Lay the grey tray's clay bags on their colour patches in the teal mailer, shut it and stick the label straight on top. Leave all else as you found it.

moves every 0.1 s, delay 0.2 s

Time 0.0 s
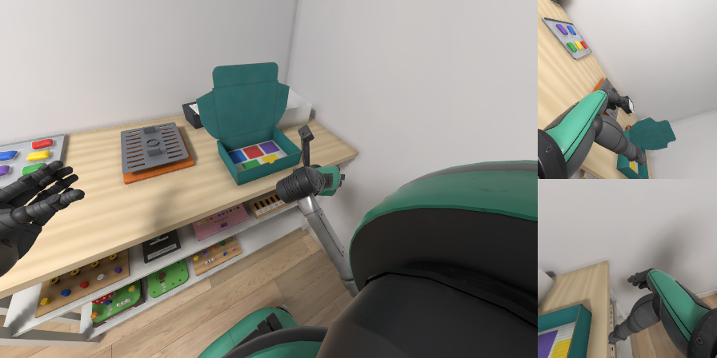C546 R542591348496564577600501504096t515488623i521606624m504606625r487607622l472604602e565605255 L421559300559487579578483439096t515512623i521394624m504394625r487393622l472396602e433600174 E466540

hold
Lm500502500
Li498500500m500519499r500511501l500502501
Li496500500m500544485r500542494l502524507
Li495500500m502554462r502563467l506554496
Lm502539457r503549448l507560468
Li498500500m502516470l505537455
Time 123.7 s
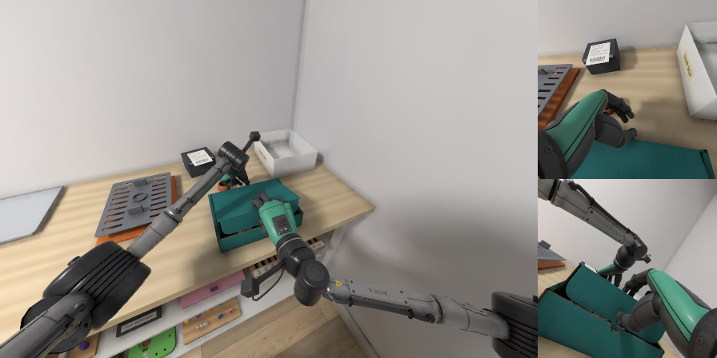C537 R495593334471562573477421557036t515521624i524573626m506573625r490540566l479540559e599584267 L477605382537590523576484437017t515469625i524437626m506438625r490460566l478461559e436576283 E494530

Ri500498499
Lt497503500
R500501500t501497501i500502500m501502500 Lt499498500i500503500m500503500
R501502498497500499500t501492501i499507500m501507500e501496503 Lt501494499i500504499m500503499l501500500
R502504496493500497500t501491500i499507499m501507499 Lt502486496i499508497m499506497r500500498l501500498
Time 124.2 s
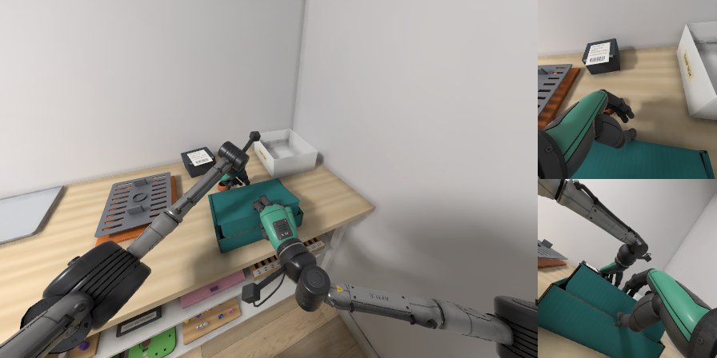C537 R495594333471562573477421557037t515521624i524573625m506573626r490540566l479540559e600584266 L477605382537590523576484437017t514469624i524437626m506438625r490460566l478461559e436576282 E494530

R502504495490500496500t500495499i499505499m500505499 Lt502480493i499510496m499509496r500500497
R502505496489500495500t499499500i500503500m500503500 Lt501487496i499506498m500506498l501500497
R501509497492500497500t499501500i500500501m499500500 Lt499510503i501494502m501495502r500500502l500500502
R501513498i500498501m500498500 L500498501i501495502m501494503r500500502l500500502
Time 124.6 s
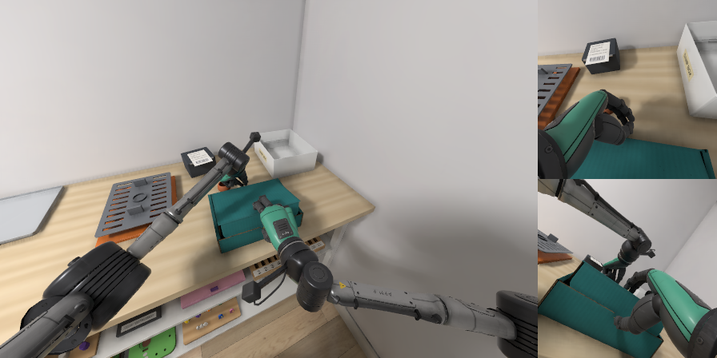C537 R496596331473570566474429565055t516513624i523583625m507583625r490540566l479540559e600582267 L477606382537590523576485437000t516455620i523446623m506446622r491460563l479461557e436576282 E494530

R501516499499500499500i500497500m500497500 L498491504
R500516500i500496500m500496500 L497483507m500499501r499500501l500500501
R500515500 L497474507
R500514500i500497500m499497500 L497470502501500500500r500500501
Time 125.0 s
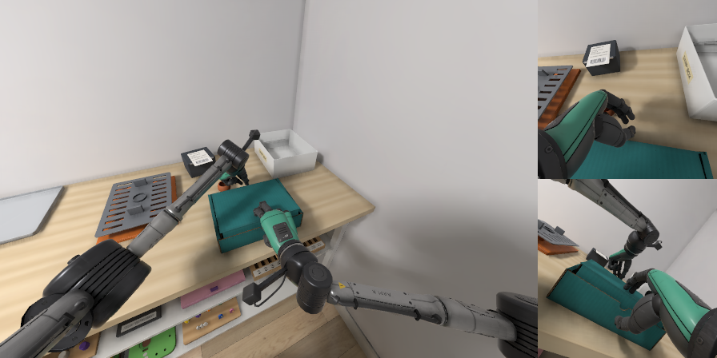C537 R497602331475574562472433569053t515514625i523582625m507582625r490540566l479540559e600583267 L476603383537590523576485437010t515465624i524441625m507441625r491460565l479461559e436575283 E494530

R500508500 L494472489506502501500
R500500500m499497500 L490478477512505502500
R501486498m500497500e503494504 L486484468515506502500
R504472498502500501500e507490505 L485488464516507501500
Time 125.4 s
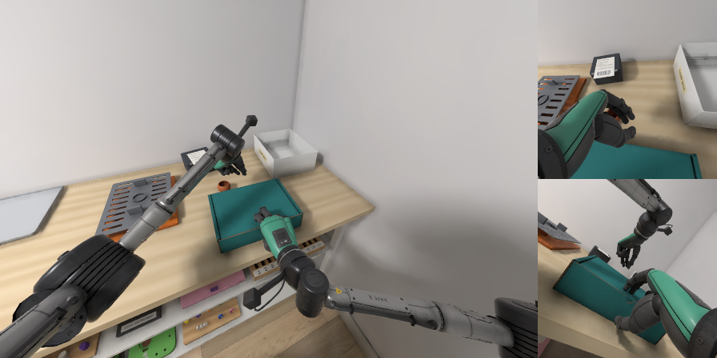C537 R497606330475574562472433569051t515514625i523579625m506580625r490540566l479540559e600584265 L474591380537588530574492434011t515466624i524441625m507440625r490460566l479461560e430576281 E494530

R512462500507500503500m500501500e514486500 L485490463516507501500
R518460502511500505500i500501500e518484494 L486490464517507502500
R517466503510500505500e516485493 L487490465517507502500
R512477502507500503500e511489494 L487491466515507502500
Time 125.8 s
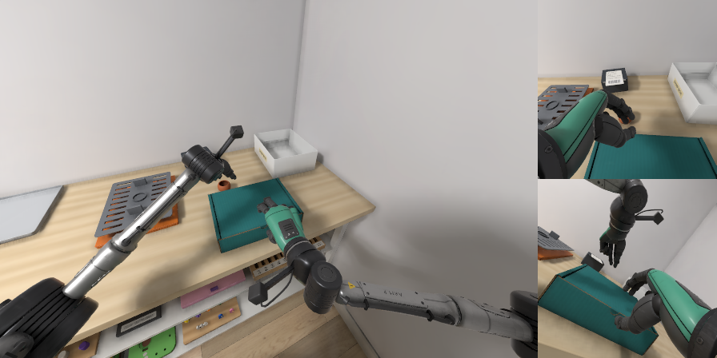C537 R500593330473569567474428564049t515514625i523578625m506578625r490540566l479540559e603580266 L468586367538581545569508428011t515466624i524441625m507440625r490460566l479461560e418583271 E494530

R506488501504500501500e505494497 L490493474511506501500
L493495483508504500500
R500500501 L497499492
hold
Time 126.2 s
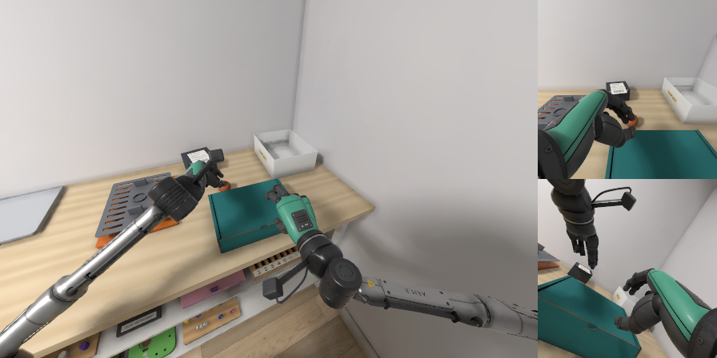C537 R504585331471562573477421557050t515514625i523579625m506579625r490540566l479540559e609575264 L463582356540572557562525425011t515466624i524441625m507440625r490460566l479461560e403587256 E494530

hold
hold
L495500510502498504500t500504500i500496500m500496500
L490502521504497509500t500506500i500494500m500494500e503496511
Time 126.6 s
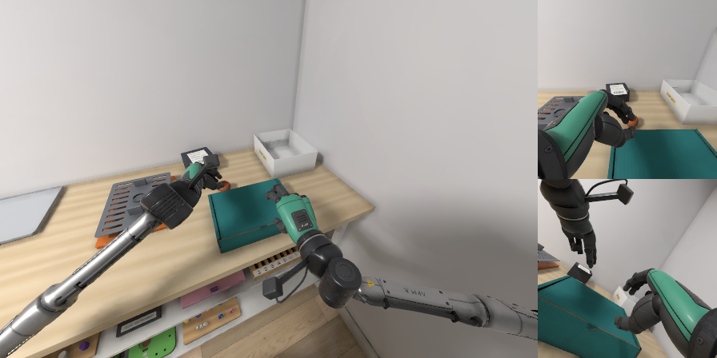C537 R504585331471562573477421557050t515514625i523579625m506579625r490540566l479540559e608575263 L463581355541571558561526425011t515466624i524441625m507440625r490460566l479461560e401587253 E494530

L486503532506496513500e505494515
L484503538506495515500e509494518
L482501540506495516500e512493520
L481501540505495517500e512492521
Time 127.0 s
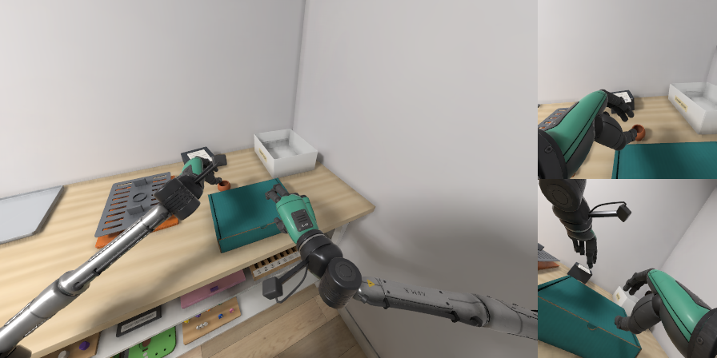C537 R504585331471562573477421557050t515514625i523579625m506579625r490540566l479540559e608575264 L458582365528572564560539430021t515471624i524435625m507435625r490460566l479461560e403585257 E494530

L480502541504495517500e514491522
L481502542503495517500e516490523
L482503542502495517500e518488524
L483504540501495517500e519487523
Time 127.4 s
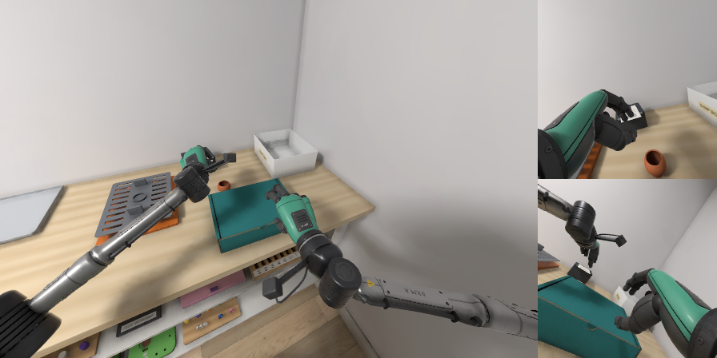C537 R504585331471562573477421557050t515514625i523579625m506579625r490540566l479540559e608575264 L448583385502572570552559438022t515472624i524435625m507435625r490460566l479461560e410581268 E494530

L486504532501496514500
L490502523501497510500
L495501512
hold
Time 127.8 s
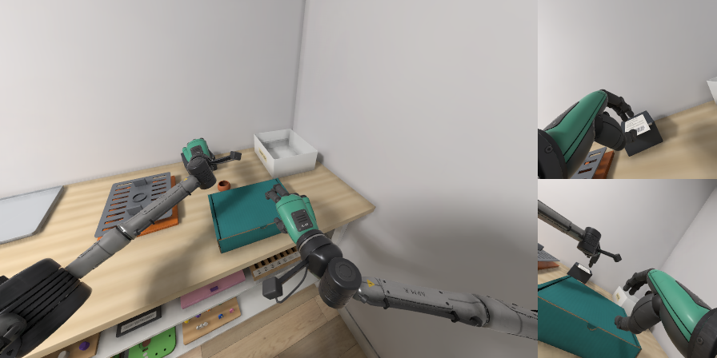C537 R504585331471562573477421557050t515514625i523579625m506579625r490540566l479540559e608575263 L441585398485570570543568441022t515472624i524435625m507435625r490460566l479461560e415577275 E494530

hold
hold
L494510505
L489521511
L488529512500499500500
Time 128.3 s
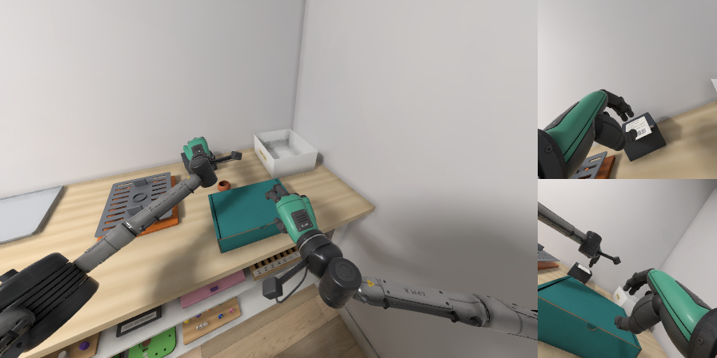C537 R504585331471562573477421557050t515514625i523579625m506579625r490540566l479540559e608575264 L440585400483569570542569441022t515472624i524435625m507435625r490460566l479461560e418576277 E494530

L489530511
L491524510
L492515510
L492507511
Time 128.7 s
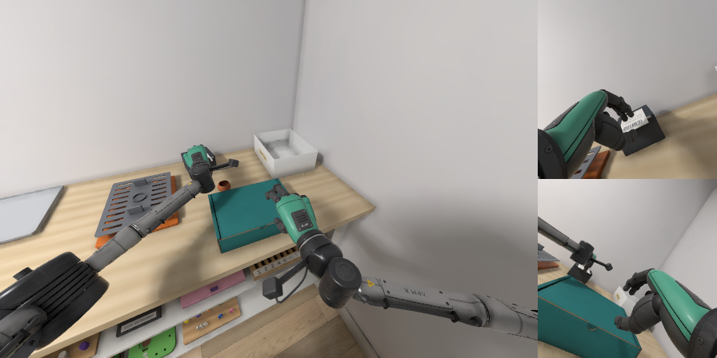C537 R504585331471562573477421557050t515514625i523579625m506579625r490540566l479540559e608575264 L435598405482570570542569442022t515472624i524435625m507435625r490460566l479461560e423577278 E494530

L492503511
L495500507
hold
hold
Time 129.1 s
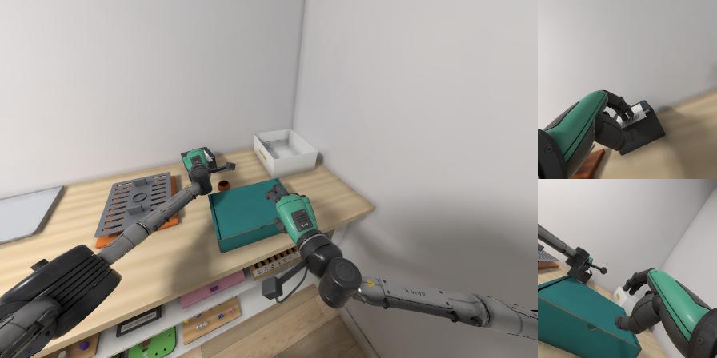C537 R504585331471562573477421557050t515514625i523579625m506579625r490540566l479540559e608575264 L432601409482569570542569442022t515472624i524435625m507434625r490460566l479461560e426575281 E494530

hold
Rt500506500i500495500m501495500 Lt500496500i500505500m500505500
Rt500511500i500489500m501489500
Rt500512500i500488500m500488500 Li500505500m500500499
Rt500511500i500488500m500488500 Lt500497500i500505500
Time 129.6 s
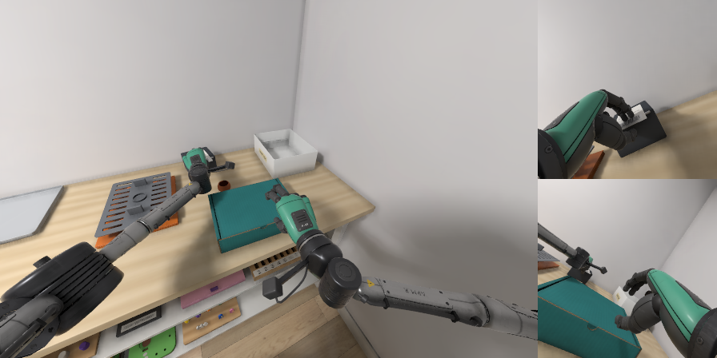C537 R504585331471562573477421557040t515519625i523574625m507574625r490540566l479540559e608575264 L432601410482569570542570442017t515469624i524438625m507436626r490460566l479461560e426575281 E494530

Rt500508500 Lt500497500i500505500
Rt501505498i500497499m500497499 Li500505500
Rt500501500i500498500m500498500 Lt500497501i499500500
Rt500501500m500499500 Lt500497500
